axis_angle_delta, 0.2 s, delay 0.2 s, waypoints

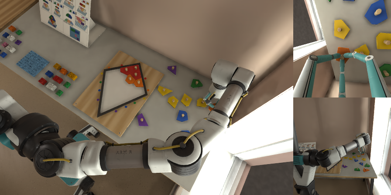R 673 -541 72, 3 -23 -97, 59 79 -16, 10, tips 0 -11 199, 10 6 199, -9 6 199. Base. Camera 207 -473 941, 31 25 -92, 60 -80 -1

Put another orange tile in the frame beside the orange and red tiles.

position: -4.4 17.5 0.9; rotation: 0.01 0.02 1.00 39.4; gripper: 0.0; thumb: 0.0 0.5 -0.2; index: -0.8 -0.5 -0.3; middle: 0.8 -0.5 -0.3
base: 0.0 -0.1 0.0
